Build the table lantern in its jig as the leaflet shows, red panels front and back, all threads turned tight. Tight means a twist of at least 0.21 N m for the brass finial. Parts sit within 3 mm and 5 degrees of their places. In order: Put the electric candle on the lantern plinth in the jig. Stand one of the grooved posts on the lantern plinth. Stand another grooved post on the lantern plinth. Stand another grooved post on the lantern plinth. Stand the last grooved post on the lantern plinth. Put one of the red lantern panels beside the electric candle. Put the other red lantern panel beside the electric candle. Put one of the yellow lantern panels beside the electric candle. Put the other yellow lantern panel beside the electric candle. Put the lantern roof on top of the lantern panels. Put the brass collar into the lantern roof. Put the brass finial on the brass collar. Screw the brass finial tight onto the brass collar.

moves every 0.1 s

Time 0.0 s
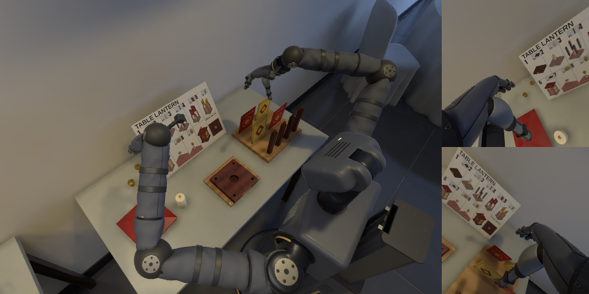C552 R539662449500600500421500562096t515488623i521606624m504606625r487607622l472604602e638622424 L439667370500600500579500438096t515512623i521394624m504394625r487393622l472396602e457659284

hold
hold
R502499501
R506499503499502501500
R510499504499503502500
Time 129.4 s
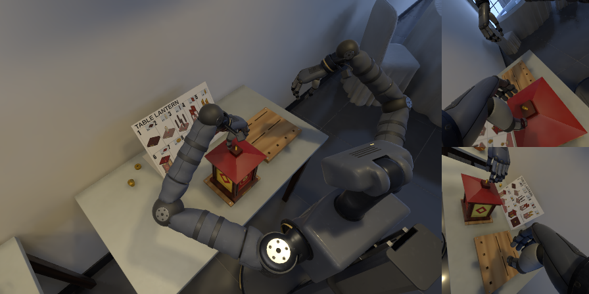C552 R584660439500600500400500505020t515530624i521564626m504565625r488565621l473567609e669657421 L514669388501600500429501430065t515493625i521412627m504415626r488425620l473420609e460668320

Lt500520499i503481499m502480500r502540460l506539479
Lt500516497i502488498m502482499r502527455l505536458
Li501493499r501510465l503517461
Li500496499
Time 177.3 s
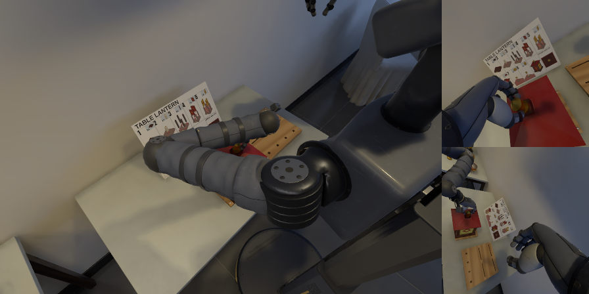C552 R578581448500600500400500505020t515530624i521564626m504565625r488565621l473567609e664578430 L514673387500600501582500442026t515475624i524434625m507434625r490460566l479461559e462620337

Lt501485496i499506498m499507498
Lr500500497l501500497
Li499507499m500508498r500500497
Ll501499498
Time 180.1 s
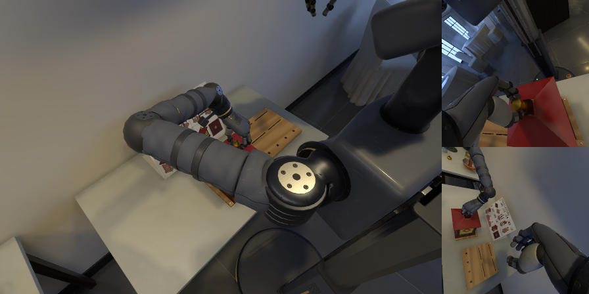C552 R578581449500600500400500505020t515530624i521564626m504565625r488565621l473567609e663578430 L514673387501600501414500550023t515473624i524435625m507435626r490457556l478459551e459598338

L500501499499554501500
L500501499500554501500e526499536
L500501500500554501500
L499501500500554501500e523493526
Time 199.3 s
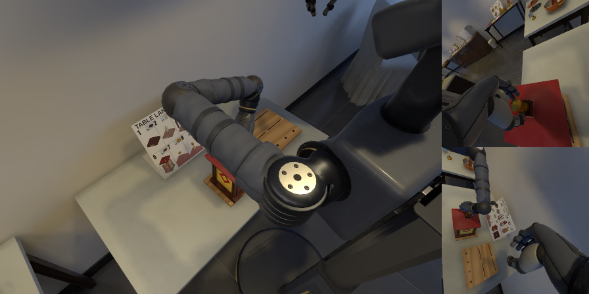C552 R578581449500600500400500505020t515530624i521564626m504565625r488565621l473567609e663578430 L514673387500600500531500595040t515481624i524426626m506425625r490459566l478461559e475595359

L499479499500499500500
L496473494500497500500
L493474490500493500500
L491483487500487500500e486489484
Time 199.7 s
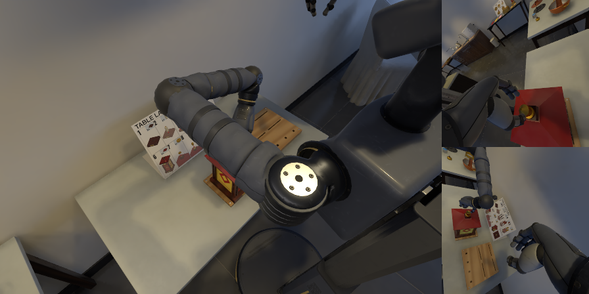C552 R578581449500600500400500505020t515530624i521564626m504565625r488565621l473567609e663578430 L513664386500600500528500596040t515481624i524426626m506425625r490459566l478461559e472590356

L490491484500483500500e484492481
L488494482500482500500
L485494479499482500500
L483494476499481499500
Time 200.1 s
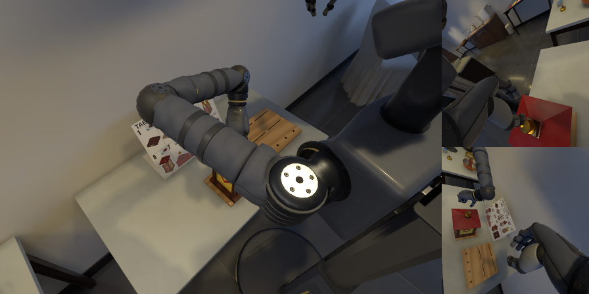C552 R578581449500600500400500505020t515530624i521564626m504565625r488565621l473567609e663578430 L507659377500600500500500600040t515481624i524426626m506425625r490459566l478461559e464588346

L482493474500481499500
L481493474500482500500e481494463
L483493475500482500500
L485494478500482500500
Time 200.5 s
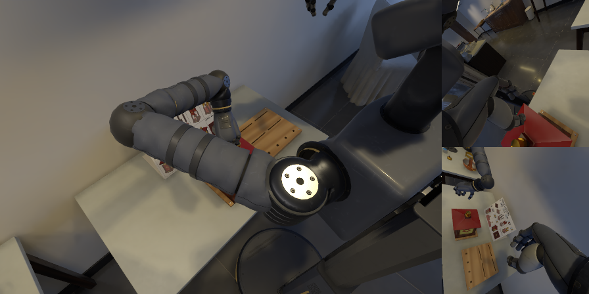C552 R578581448500600500400500505020t515530624i521564626m504565625r488565621l473567609e663578430 L500657368500600500476500597040t515481624i524426626m506425625r490459566l478461559e455586330

L487495481499482500500
L486495481499482500500
L486494481500482500500
L486494480500483500500
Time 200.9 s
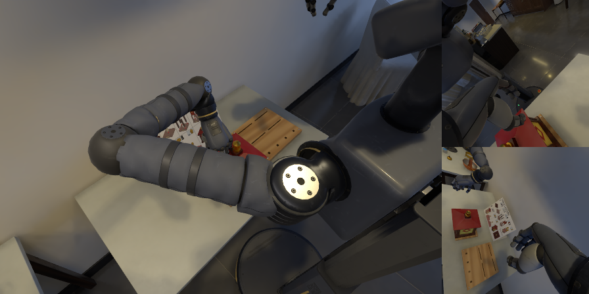C552 R578581449500600500400500505020t515530624i521564626m504565625r488565621l473567609e663578430 L493654358500600500447500585040t515481624i524426626m506425625r490459566l478461559e450587314

L488495482500486500500
L492497487500490500500
L495498493499494500500
Le500497496
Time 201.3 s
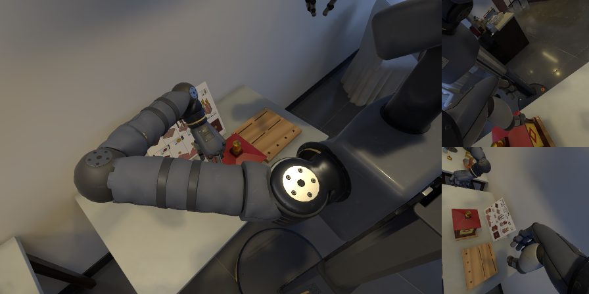C552 R578581448500600500400500505020t515530624i521564626m504565625r488565621l473567609e663578430 L489652352501600500434500575040t515481624i524426626m506425625r490459566l478461559e449588303

L500500501500499500500
L500500501
hold
hold
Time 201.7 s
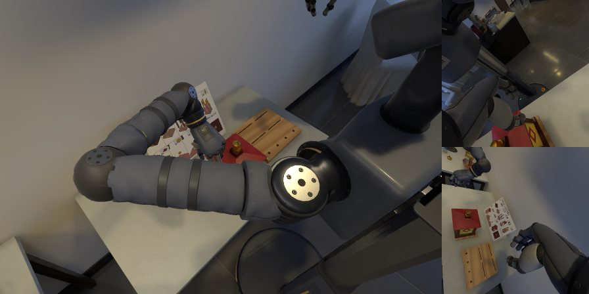C552 R578581449500600500400500505020t515530624i521564626m504565625r488565621l473567609e663578430 L489652352501600500433500574040t515481624i524426626m506425625r490459566l478461559e449587302

hold
L500500499
hold
hold
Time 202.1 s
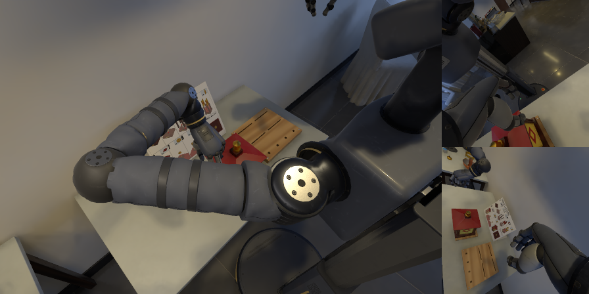C552 R578581449500600500400500505020t515530624i521564626m504565625r488565621l473567609e663578430 L489652352501600500433500575040t515481624i524426626m506425625r490459566l478461559e449587302

hold
hold
hold
hold
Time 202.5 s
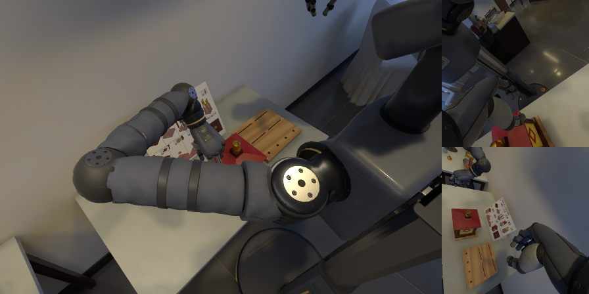C552 R578581448500600500400500505020t515530624i521564626m504565625r488565621l473567609e663578430 L489652352501600500433500575040t515481624i524426626m506425625r490459566l478461559e449587302

hold
hold
hold
hold
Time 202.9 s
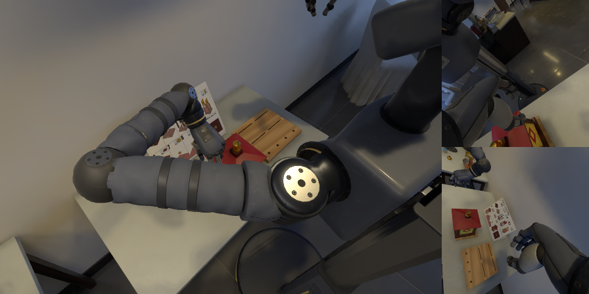C552 R578581449500600500400500505020t515530624i521564626m504565625r488565621l473567609e663578430 L489652352501600500433500575040t515481624i524426626m506425625r490459566l478461559e449587302

done
